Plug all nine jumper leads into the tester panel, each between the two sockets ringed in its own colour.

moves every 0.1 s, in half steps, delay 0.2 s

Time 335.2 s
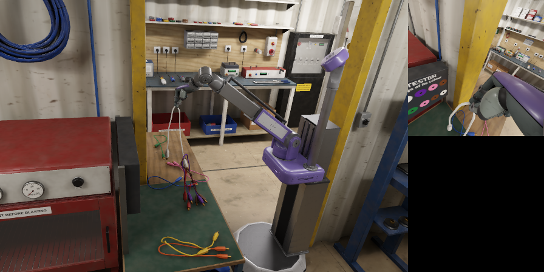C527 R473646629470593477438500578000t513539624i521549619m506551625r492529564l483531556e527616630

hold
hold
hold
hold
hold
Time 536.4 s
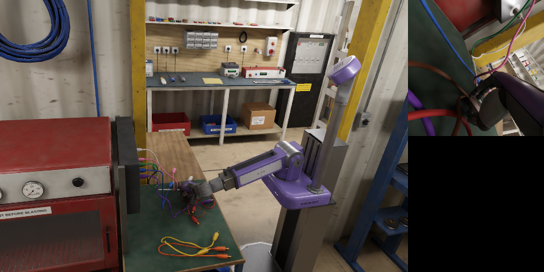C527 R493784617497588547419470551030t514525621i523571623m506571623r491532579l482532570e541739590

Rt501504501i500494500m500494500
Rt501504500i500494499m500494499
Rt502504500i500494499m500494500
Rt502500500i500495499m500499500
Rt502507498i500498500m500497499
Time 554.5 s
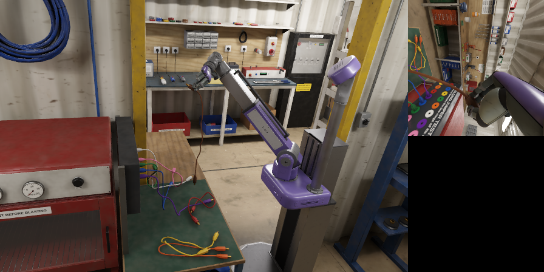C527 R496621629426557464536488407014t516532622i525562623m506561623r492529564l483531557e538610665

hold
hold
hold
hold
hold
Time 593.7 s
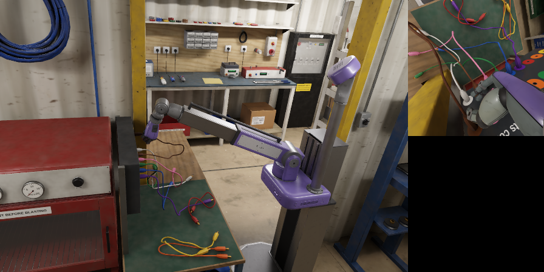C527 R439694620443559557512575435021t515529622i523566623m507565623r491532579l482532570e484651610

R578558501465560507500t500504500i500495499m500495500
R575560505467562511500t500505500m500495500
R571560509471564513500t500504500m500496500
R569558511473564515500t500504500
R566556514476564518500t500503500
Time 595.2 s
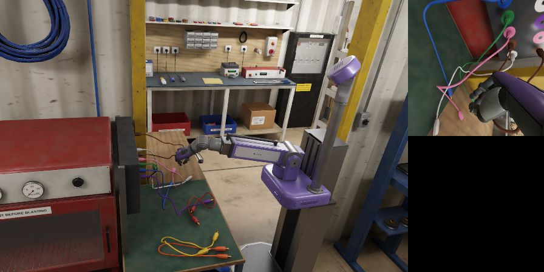C527 R488740632505584554400506501004t515540622i524560622m506556623r492532579l482532571e537697611

R522558564504568522500t500499500i500497499m500501500
R517572569506560518500t500499500m500501500
R511592573505546512500m500501501
R506600568505528508500
R503596556
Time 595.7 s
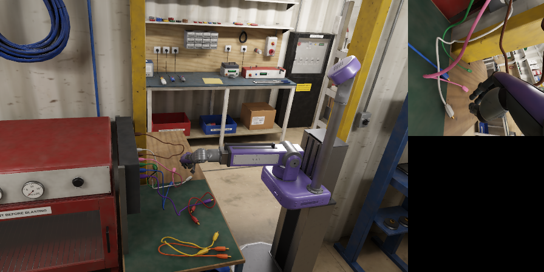C527 R493757647518585550415489551003t515539622i524557621m506557623r492531579l482532571e535714614

R502578540
R500554526
R499530514t500494500i500505501m500506499
Rt500491501i500509502m500509500
Rt500488500i500512501m500512499
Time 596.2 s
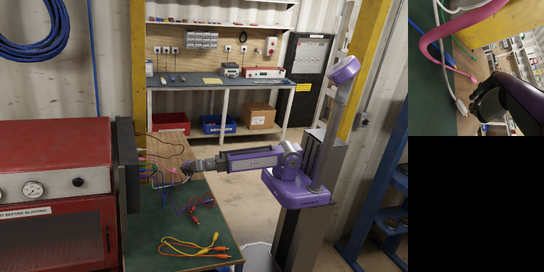C527 R494775657519584550417487555004t515538622i524557621m506557623r492531579l482532571e534729620

Rt500490500i500510501m500510500
Ri500506500
hold
hold
hold
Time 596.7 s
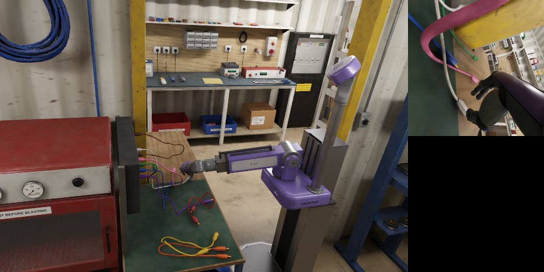C527 R494775657519584550417487555031t514525622i524571623m506571623r492531579l482532571e534729620

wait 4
R500500500
hold
hold
hold
R502508504498500500500
R505516508
R507524511496500500500
R507528511
R505530508498500502500
R502528504
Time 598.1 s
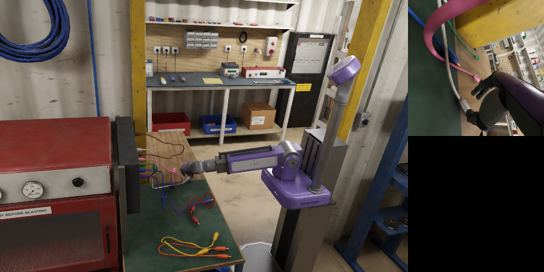C527 R495779658519585548417488555031t514525622i524571623m506571623r492531579l482532571e534732622

R502524502
R502518500
R500508500
hold
Rt502501500i500498500m500498500
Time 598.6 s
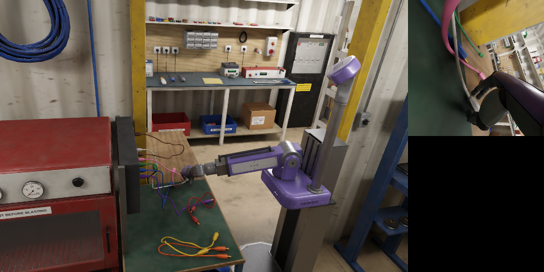C527 R495785659519586548417487555030t514525622i524571623m506571623r492531579l482532571e535737622

Rt502505500i500495500m500495500
Ri500495500
Ri500494500m500495500
Rt502504500i500494499m500495500
Ri500494499m500495500
Rt501504500i500495499m500495500
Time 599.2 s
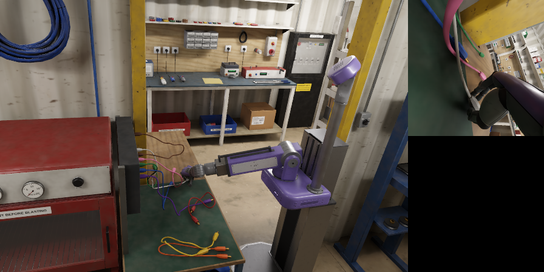C527 R495785659519586548418487555021t514529622i524565623m506565623r492531579l482532571e535737623

Rt502504499i499500500m500498499r500500499
Rt503515495i498495499m500493497r500499496l501500498
Rt504526489i498489497m499488494l501499496
Rt505528487i498486495m499486493r500499496l502499496
Rt504524490i498487496m499487494r500499496l502499496
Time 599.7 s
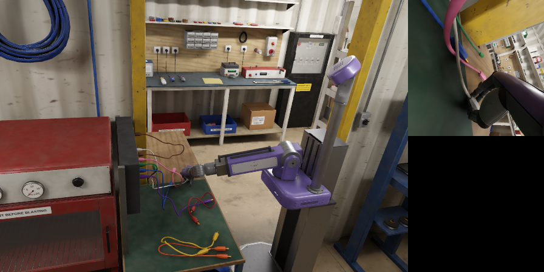C527 R495785659519586548418487555016t514531621i523562623m507562623r492531577l482532569e535737623

Rt503519493i498490497m499490495r500499496l502500496
Rm499490496r500499496l501499496
Rr500499496l501499496
Rr500499496l500499496
hold
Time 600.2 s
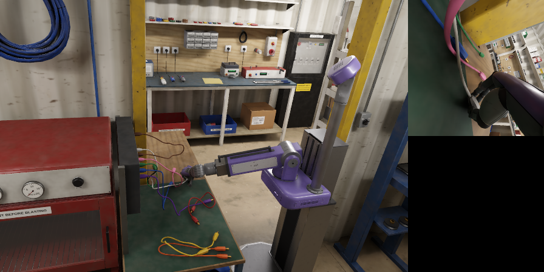C527 R495785659519586548418487555015t514532621i523562622m505562622r492530572l484530563e535737623

Rt502519493r500499496
Rr500499496l501501499
hold
R502494502r500500496l500501499
R502482500
R500460496500498498500
R497436488500494496500
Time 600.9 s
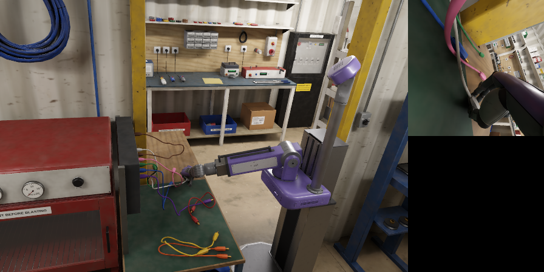C527 R495784659519586548418487555015t514532621i523562622m505562622r492528566l483530558e535736623

R495416470497486494500
R491406449497474490500t502520492i499489497m500489495r500501498l501500500
R487402431499462486500t502523491i499487497m500487495
R485412423498454482500t502526489i498486496m500486494
R480418420498450480500t503527488i498485495m500485493
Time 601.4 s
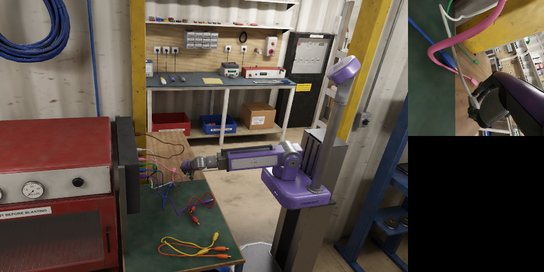C527 R493766651517585549410493544015t514532621i523562622m505562622r492529565l483531557e536718618

R476422420500446480500t503527488
R473424426500444482500i498486496
R469424431500442482500
R466424437500440482500
R462424441502438482500
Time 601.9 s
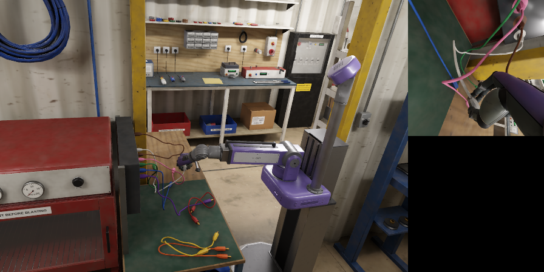C527 R487745631507583555400509500015t513531621i524561622m507562623r492529564l483531557e535699610

R461426446504438484500t505530487i497484495m498483493
R457426448504438484500
R457426450506440483500
R453426452509438485500t505531486i496484495m499482492
R453428454509438487500
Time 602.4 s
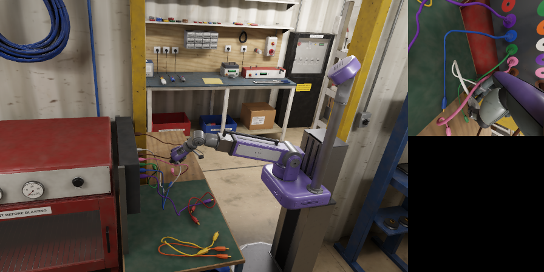C527 R477726616490581558417525450014t514531622i525560622m506561623r492529564l483531557e526680608

R452428458511438487500
R450428459513438487500
R450430459515438491500
R450430461515438492500
R450432463518438494500
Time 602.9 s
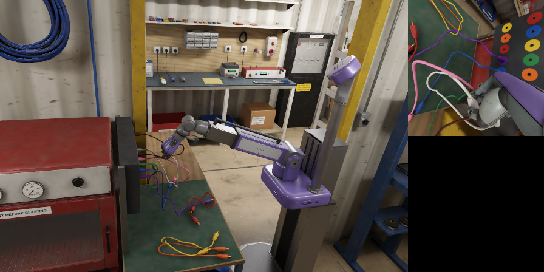C527 R463708604468578554458540419014t514531622i523560622m505560623r492529564l483531557e510663604

R446436465518438496500
R446440463518438498500
R449454467516446498500
R453472472512454501500
R462492480508468501500
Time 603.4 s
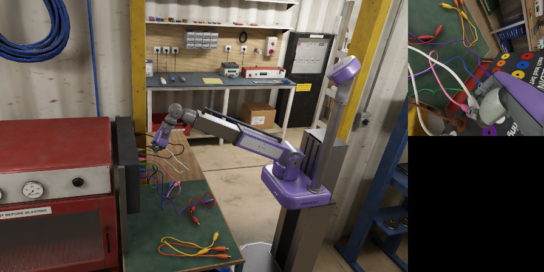C527 R449692594444572542506554416014t514531622i523560622m505560623r492529564l483531557e494648599

R475508488504482502500
R487512495
R496508500t504529488i498485495m500485493r499500498
Rt504524491i499488497m500488495
hold
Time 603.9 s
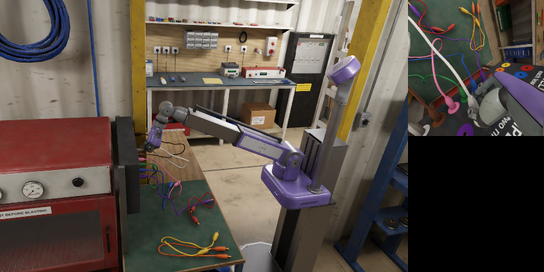C527 R441692589436569534522559422014t514531622i523560622m505560623r492529564l483531557e487648597

Rt503524491
hold
hold
hold
R504496502
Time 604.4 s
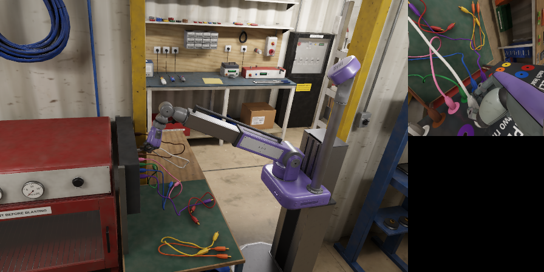C527 R441692589436569534522559422015t514530622i524560622m506560623r492529564l483531556e487648597

hold
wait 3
R496498500502494498500t504526490
R492496497501488494500
R487496495
R488498497500496498500
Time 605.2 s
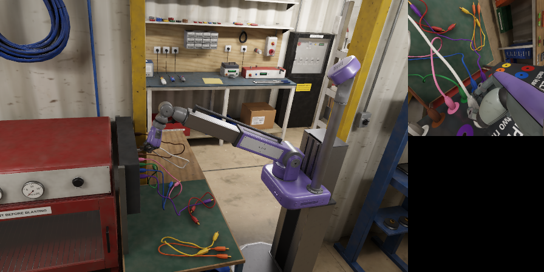C527 R440692589437570532526559423015t514530622i524560622m506560623r492529564l483531556e485648597

R490498497
R492498499
R492498499
R494498501t503527489m500487494
R494498501t504530488i497487496m500486494
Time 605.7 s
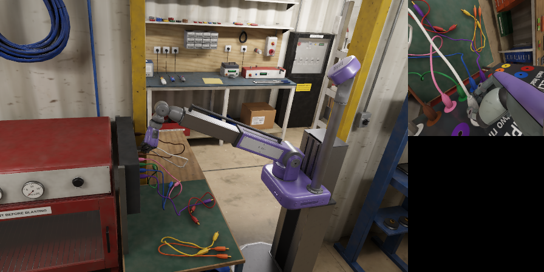C527 R437692588437571531528558424015t515530622i525560622m506560623r492529564l483531556e482647596

R496498500t504532485i496485495m499485493
Rt504534485i496484495m498484493
Rt503533485m498483492
hold
hold
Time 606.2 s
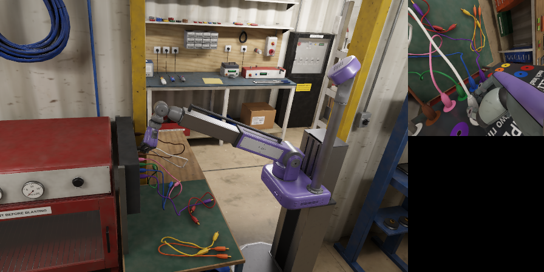C527 R437692587437571531528558424014t516531622i523561622m506560623r492529564l483531556e481647596

R496498502t504538480i497480493m499481490r500500499
R492498503t507546470i496474489m498476486
R490498503t507547469m499475485
R490498503i496473489
R488500503
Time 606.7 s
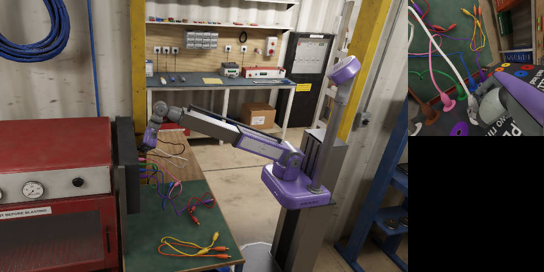C527 R436692587437571531529558424013t516532622i524561623m505560623r492529564l483531556e480647596

R486500501
R484500502
R482500502t505545470i495471488m498474485
R478502504
R478502504
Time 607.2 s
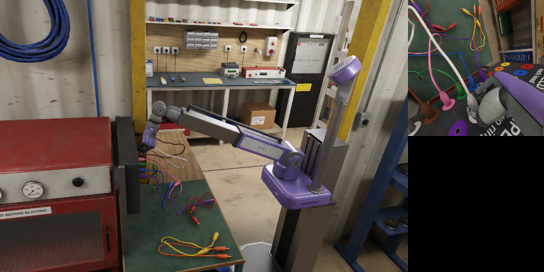C527 R435692587437571531529558424013t517532622i524562623m507560623r492529564l483531556e478647595

hold
Rt506546470i495472489
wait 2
R488502503
R494502503
R500500502
R504500502t504537480i497479493m499480490
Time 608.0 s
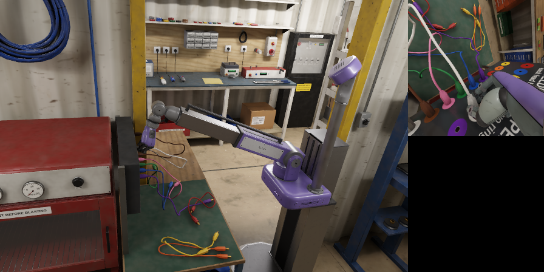C527 R434692587437571531529558424013t517532622i523562623m506560623r492529564l483531556e478647595

Rt501514495i499493498m500493497l500500501
Rt501500500i500501500m499501500r500500499l499500500
Rm499501500r501500500l501500500
R500498502t500500499i499501500m499501500r500500501l501500500
Ri500501500m500501500r499500500l501500500
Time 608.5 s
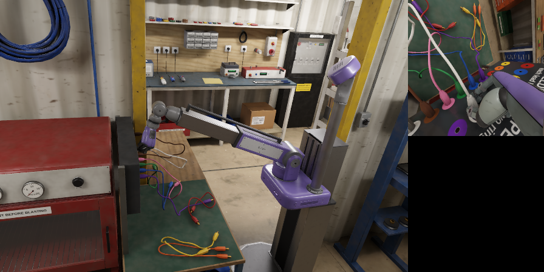C527 R434692587437571531528558424017t516530623i524563623m506561623r492529564l482530556e479647595

Rt500499499i500503500m499503500r499500500
Rt500495499i500507500m500507499r500500503l500500503
R502498502t499492499i500509500m500509499r500501507l500500508
Rt499495500i500505500m501506500r500501505l500500507
Rt499498500r499500503l499501509
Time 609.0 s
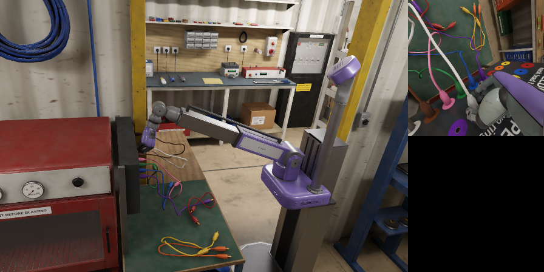C527 R434692587437571531528558424025t516527621i524568623m505567623r492529566l483530558e479647595

R508494501t499501501r499501503
R516486498l500501505
R534474503496508500500t500504501i500498500m500496500r500502506l501502505
R555466513490520501500t500505500i500496500m500494500
R573468531484534502500t500505500i500496500r500501503
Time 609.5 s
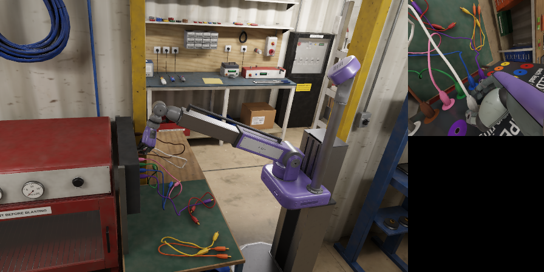C527 R436690587437571531528558424032t515523622i524571623m506571623r491530574l482531567e482645595

R581476548478546504500t500505500i500496500m500494500
R580488563475556506500t500505500i500496500m500494500
R577500567475562508500t500505500i500496500m500494500
R573512569479564508500t500505500i500496500m500494500
R567522566483564510500t500505500i500495500
